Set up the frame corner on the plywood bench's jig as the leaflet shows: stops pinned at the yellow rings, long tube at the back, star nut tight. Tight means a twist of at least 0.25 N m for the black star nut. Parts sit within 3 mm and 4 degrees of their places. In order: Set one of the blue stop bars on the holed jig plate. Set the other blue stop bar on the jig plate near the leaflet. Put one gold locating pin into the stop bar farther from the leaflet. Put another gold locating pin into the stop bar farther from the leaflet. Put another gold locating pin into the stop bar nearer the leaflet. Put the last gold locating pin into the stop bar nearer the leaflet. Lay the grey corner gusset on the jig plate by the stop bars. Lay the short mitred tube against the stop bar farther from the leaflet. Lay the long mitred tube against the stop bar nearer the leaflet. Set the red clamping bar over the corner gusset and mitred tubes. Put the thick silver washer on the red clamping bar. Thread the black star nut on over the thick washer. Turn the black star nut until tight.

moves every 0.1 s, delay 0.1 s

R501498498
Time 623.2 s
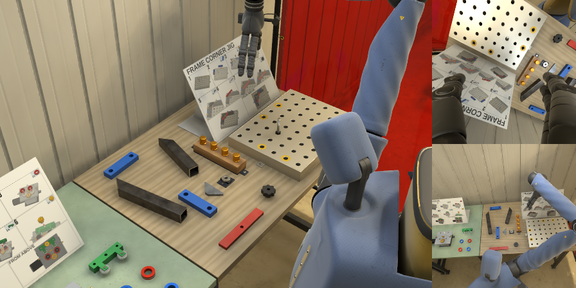C539 R529725646500600500472500404152t500408677i515590678m485590678e631647600

B499502495
B497508484
R502498498 B494515468
B491522453
B489528442
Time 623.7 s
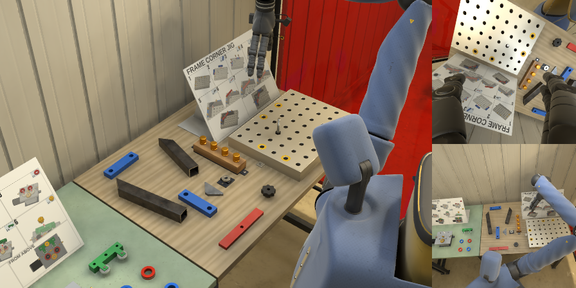C539 R541725645500600499466500406152t500408677i515590678m485590678e638647594

B488532434
B488534430
B488533431
B488531435
B490527444
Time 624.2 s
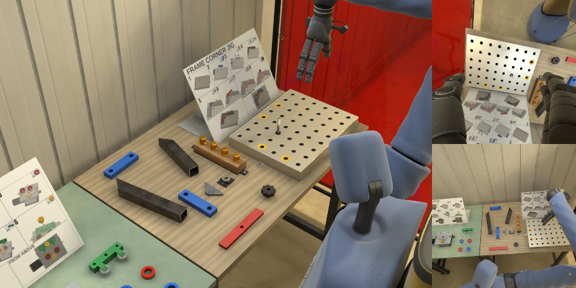C539 R586725634500600500444500417152t500408677i515590678m485590678e666647562

R500499499 B492521456
B494513471
B497506487
hold
hold
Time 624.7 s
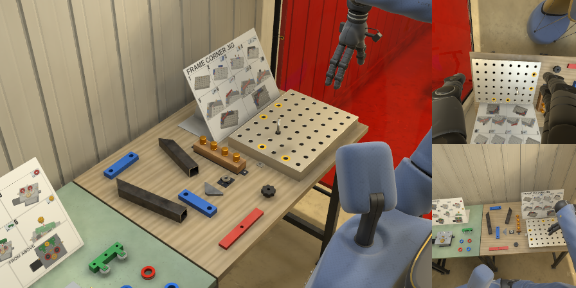C539 R606725625500600500435499424152t500408677i515590678m485590678e680647541

hold
hold
hold
hold
hold
hold
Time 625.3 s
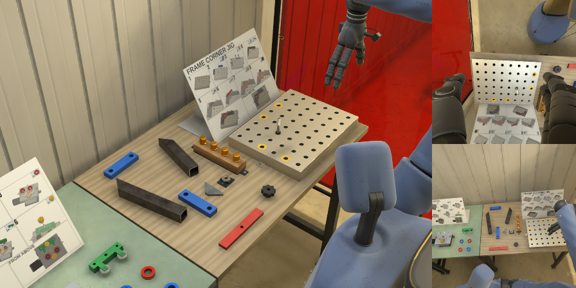C539 R605725625500600500435500424152t500408677i515590678m485590678e679647541

hold
hold
Re504499504
R500499498
Re506498506
hold
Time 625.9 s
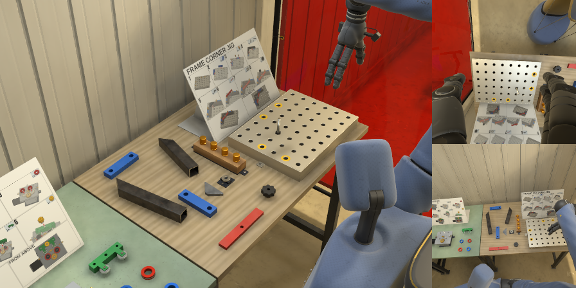C539 R605725625500600500435500424152t500408677i515590678m485590678e680646542

Re506497507
Re508497509
Re508496509
Re508497509
Re508496508
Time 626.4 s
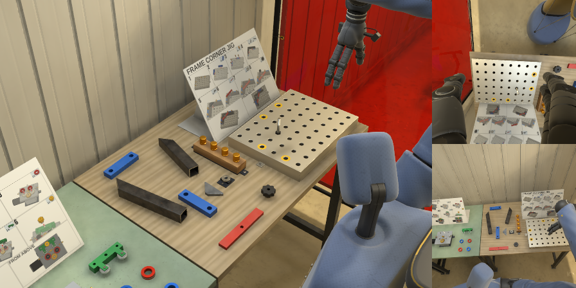C539 R605725625500600500435500424152t500408677i515590678m485590678e683644544

Re508496509
Re509496510
Re509495510
Re509494510
Re509494511
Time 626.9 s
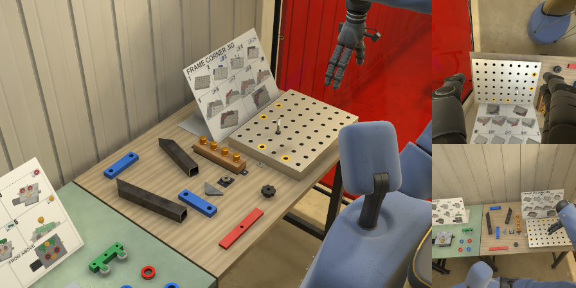C539 R605725625500600499435500424152t500408677i515590678m485590678e687640549

Re509493511
Re509493511
Re509493512
Re509493512
Re509493512
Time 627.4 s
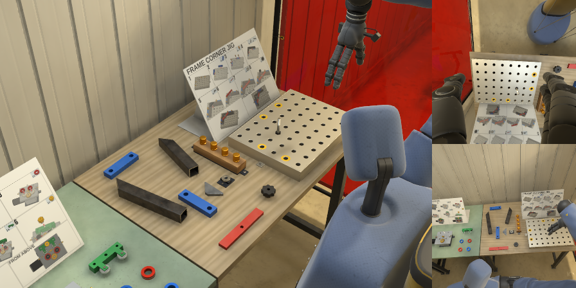C539 R605725625500600499435500424152t500408677i515590678m485590678e691634554

Re508493512
Re508492511
Re508492511
R499498498e507493511
Re507494511
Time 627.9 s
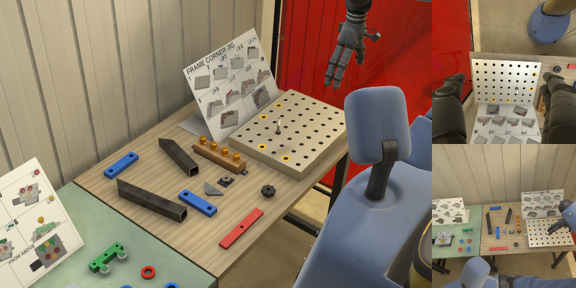C539 R605725625500600499435500424152t500408677i515590678m485590678e694629559

Re507494511
Re507493510
Re506493510
Re506493510
Re506493510
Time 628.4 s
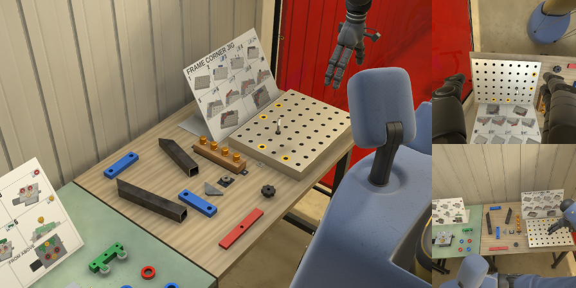C539 R605725625500600499435500424152t500408677i515590678m485590678e697624564

Re506493510
Re505493510
Re505493510
Re505493510
Re505493510
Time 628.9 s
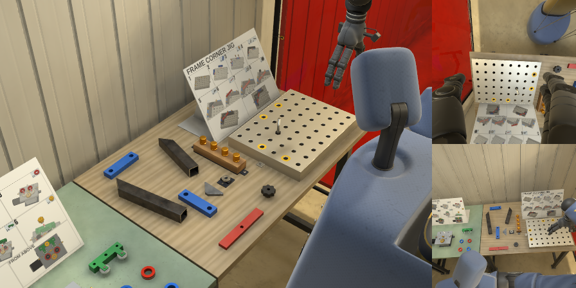C539 R605725625500600499435500424152t500408677i515590678m485590678e698620568

R500498499e504493510
Re504493509
R499498498e504493509
Re504494509
Re504494509
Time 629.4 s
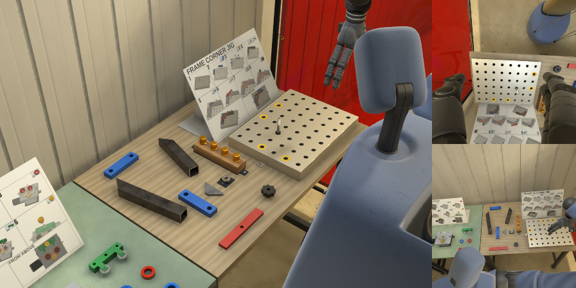C539 R605725625500600499435500424152t500408677i515590678m485590678e699614574

R500498498e504493508
Re504493509
Re503492509
Re503493509
Re503494508
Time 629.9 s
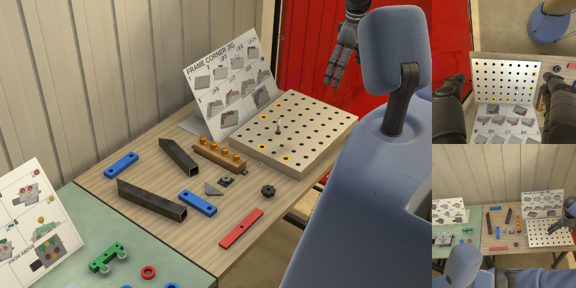C539 R605725625500600499435500424152t500408677i515590678m485590678e699609578

R499497499e503494507
Re502494508
Re503492510
Re503492509
Re503494507
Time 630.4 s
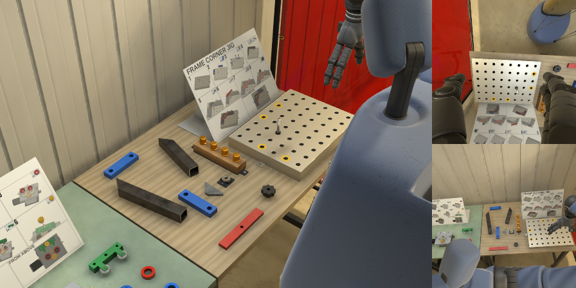C539 R605725625500600499435500424152t500408677i515590678m485590678e699604582

Re503496507
R500496498501500501500e504494507
Re503497506
Re502497504
R499498498500500500500e500498504
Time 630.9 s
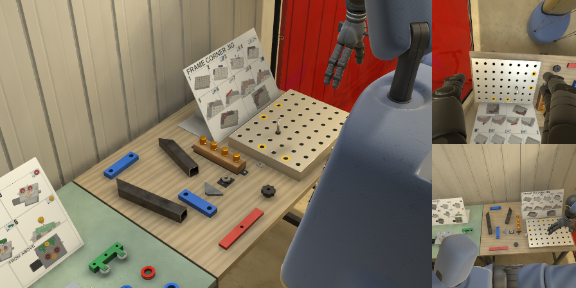C539 R605725625500600500435500424152t500408677i515590678m485590678e700602585

Re501498503
hold
Re502499502
hold
hold
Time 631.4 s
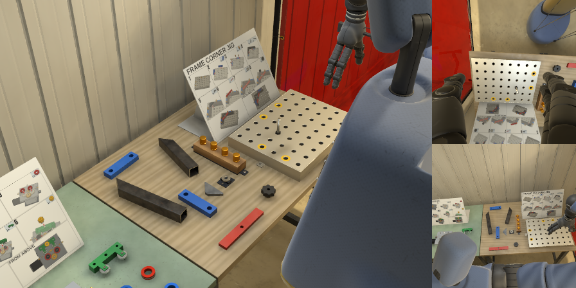C539 R605725625500600500435500424152t500408677i515590678m485590678e700600587

hold
hold
hold
hold
Re506511504
R500498499e510522507
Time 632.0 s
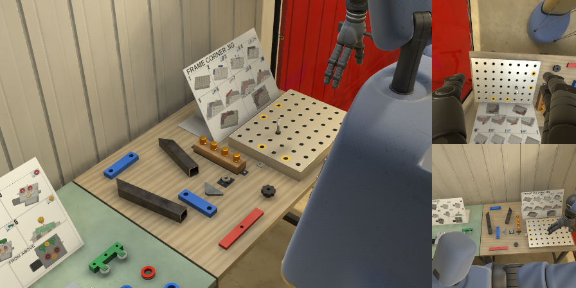C539 R605725625500600500435500424152t500408677i515590678m485590678e700601587

Re511528508
Re510528507
Re508527507
Re507528508
R500498498e507527507
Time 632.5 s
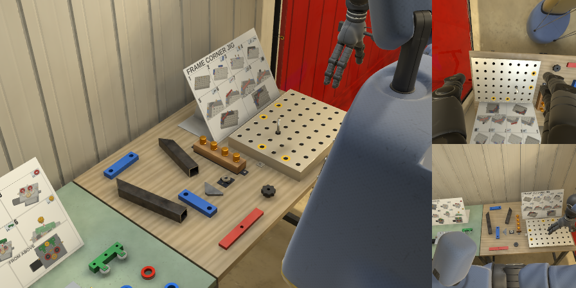C539 R605725625500600500435499424152t500408677i515590678m485590678e705613590

Re505526507
R500501498t500501500i500499500m500499500
R500505498
R499514498e496491500
R498523498e491479499
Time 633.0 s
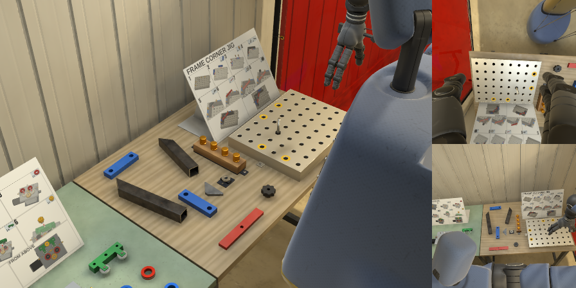C539 R605727625500600499435499424152t500409677i515589678m485589678e707623593

R499531498e490484502
R500537498e495503506
R500541499
R500543499
R499542499
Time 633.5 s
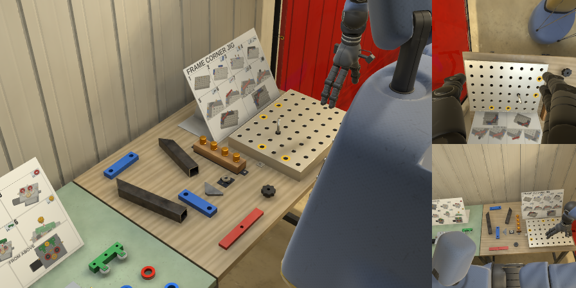C539 R605747625501600499435500424152t500409677i515589678m485589678e702622597

R499540498
R494536496501499500500
R486529493501496501500
R484520492501496501500e498544510
R489508495501498500500e499531506
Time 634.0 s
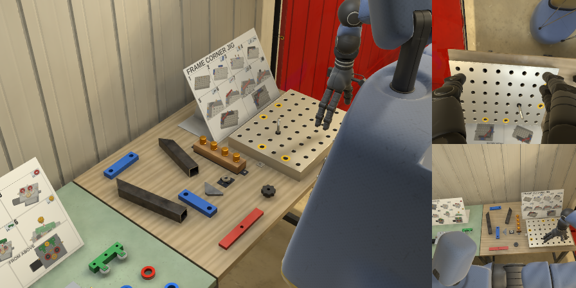C539 R601768623500600499438499422152t500409677i515589678m485589678e700646605

R494500497501499500500e500513502
R497498496501499500500e498505501
R497499496
R496499497500499500500
R496499498
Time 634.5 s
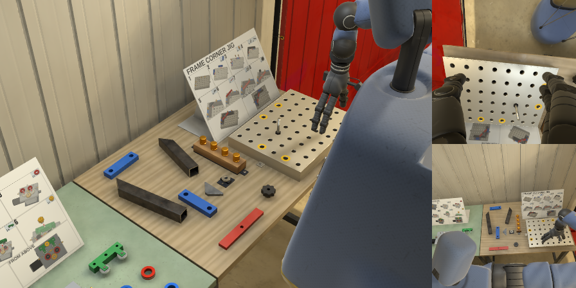C539 R599769622500600500439500421152t500409677i515589678m485589678e700651606

R496499498500499500500
R496499497
R496498497500499500500
R496498497
R496499497501499500500
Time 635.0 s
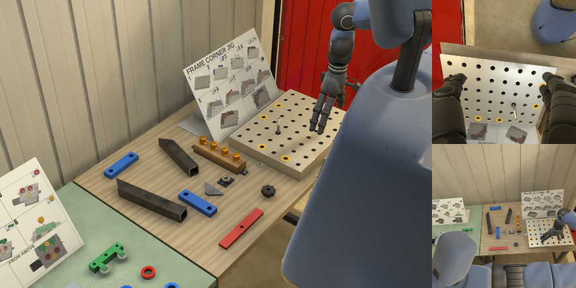C539 R597769622500600500441500420152t500409677i515589678m485589678e699655607

R496499497
R496499497500499499500
R496499497
R497499497500499500500
R497499497500498500500
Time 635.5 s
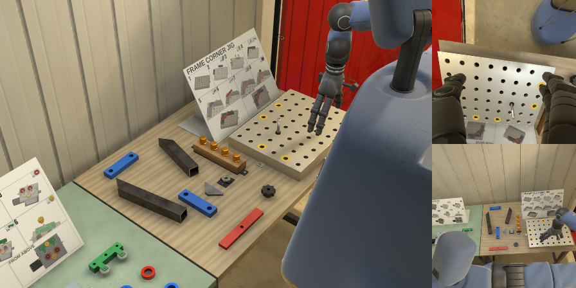C539 R595769621500600500442500419152t500409677i515589678m485589678e698662608

R496499497
R496499497
R497499497
R497500497500499500500
R496499497
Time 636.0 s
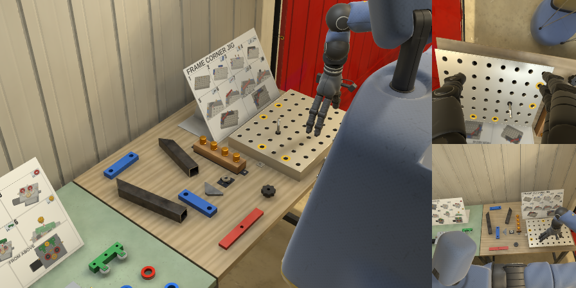C539 R593770620500600500444500417152t500409677i515589678m485589678e697667608

R496499497501499500500
R496499497e499499502
R495499497500499500500
R495498497e498497503
R496499497500499500500
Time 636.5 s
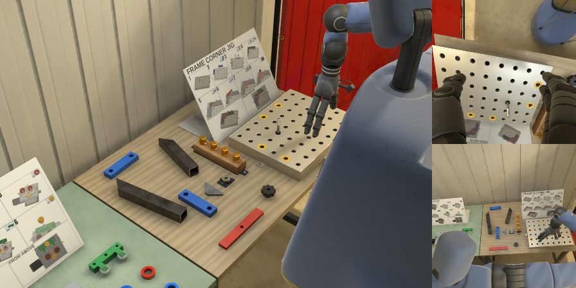C539 R591770620500600500445500417152t500409677i515589678m485589678e696669609

R496498497
R496499496500499500500
R497499497e499497502
R497498498500499500500
R496497498
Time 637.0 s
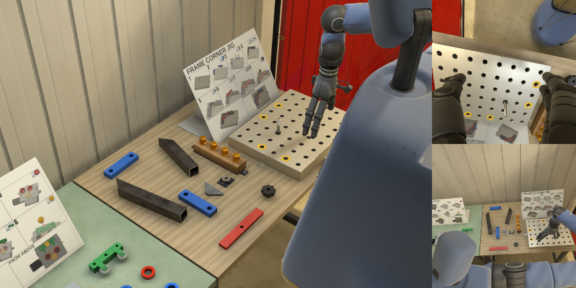C539 R589770619500600500446500416152t500409677i515589678m485589678e694670611

R497498497500499500500e499496502
R497499496
R496498497500499500500
R496499497500499500500
R497499497500499500500e499496502
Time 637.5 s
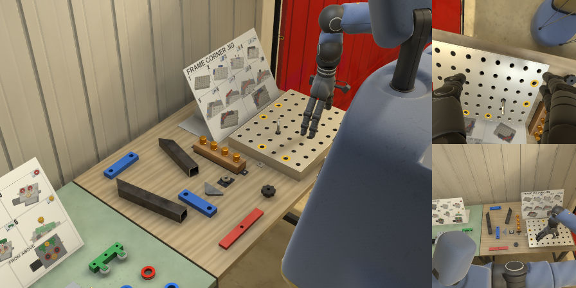C539 R587770618500600500448500415152t500409677i515589678m485589678e692670612

R497498497
R497498497500499500500
R497499497
R496498497501499500500
R496498497501499500500
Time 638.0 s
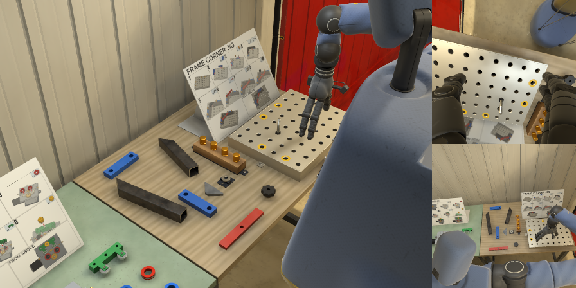C539 R585770618500600500449500414152t500409677i515589678m485589678e690670613

R497498497500499500500
R497499497
R497498498500499500500
R497498497
R496498497500499500500
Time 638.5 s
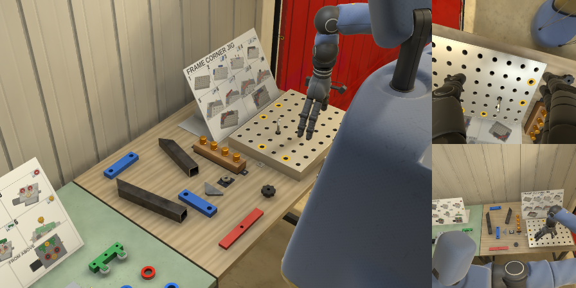C539 R584770617500600500451500413152t500409677i515589678m485589678e689670614

R496499497e498493503
R497499497500499500500e498489503
R496498497
R496498497500499500500
R496498497
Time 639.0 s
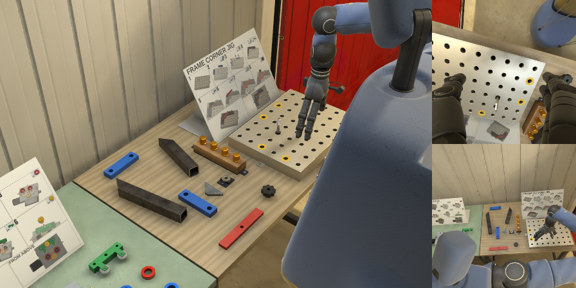C539 R582770616500600500452500412152t500409677i515589678m485589678e686667615

R497499497500499500500
R497498497
R490498495500497500500e493499505
R474498488501493500500e476498514
R460498483501490500500e459498521
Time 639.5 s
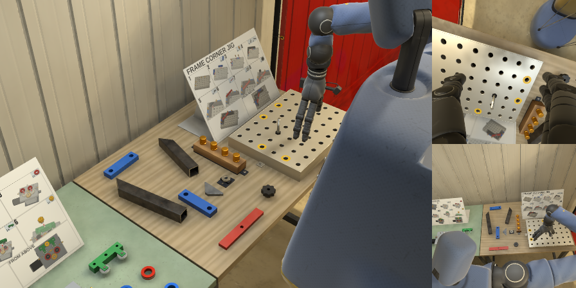C539 R576770614500600500457500410152t500409677i515589678m485589678e680667619

R454499480500488499500e451498523
R453499479500487500500e449496521
R453499476500485500500e449491519
R454500473500484500500e445484517
R454501470500482500500e441482515
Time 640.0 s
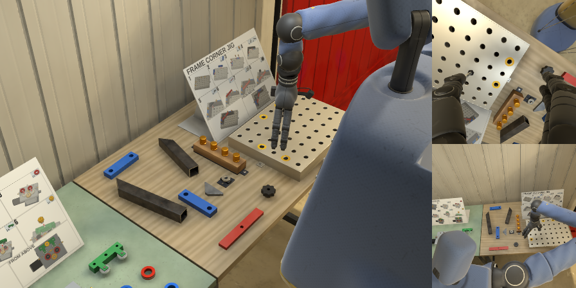C539 R553770604501600500478500402152t500409677i515589678m485589678e657665629

R454502467500480500500e440490512
R454503465500479501500e442500508
R455503465500479501500e442501505
R455503465500479500500
R455504464499479500500
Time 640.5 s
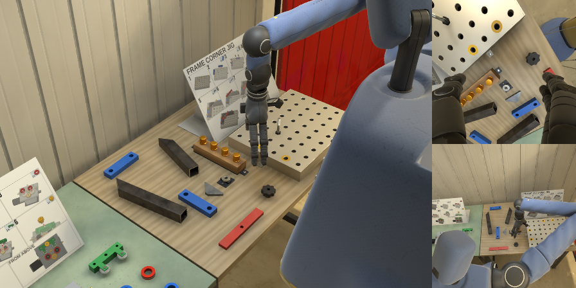C539 R525773586501600501520501402152t500409677i515589678m485589678e614660635

R455503464499479501500
R455503465500479501500e443503494
R456504465500479501500e439490489
R457506465500480500500e437475486
R461509469500482500500e441467483
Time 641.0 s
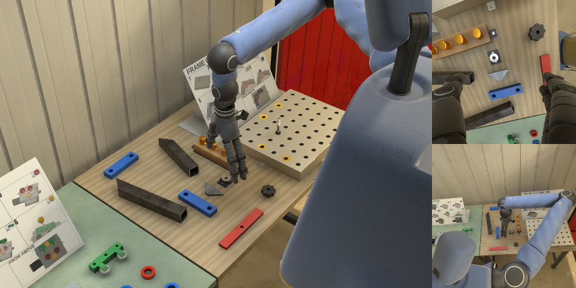C539 R501776567501600500556499417152t500409677i515589678m485589678e579656631

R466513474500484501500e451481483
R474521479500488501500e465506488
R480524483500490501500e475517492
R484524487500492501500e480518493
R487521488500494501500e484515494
